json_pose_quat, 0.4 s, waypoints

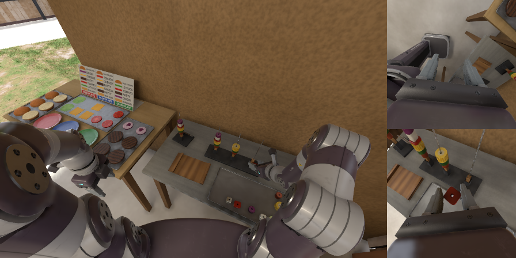R 433 -315 199, 68 17 -71, 26 -97 1, 42. L 245 310 382, 0 0 -100, 100 -9 0, 60. Base. Camera 21 0 906, 68 1 -73, 1 -100 0
{"right": {"position": [0.433, -0.315, 0.199], "rotation": [0.044, -0.916, -0.122, -0.379], "gripper": 0.042}, "left": {"position": [0.245, 0.310, 0.382], "rotation": [0.001, -0.739, -0.674, 0.001], "gripper": 0.060}, "base": [0.000, 0.000, 0.000]}

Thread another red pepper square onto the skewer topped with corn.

{"right": {"position": [0.494, -0.287, 0.267], "rotation": [0.047, -0.915, -0.126, -0.381], "gripper": 0.040}, "left": {"rotation": [0.000, -0.740, -0.672, 0.001]}}
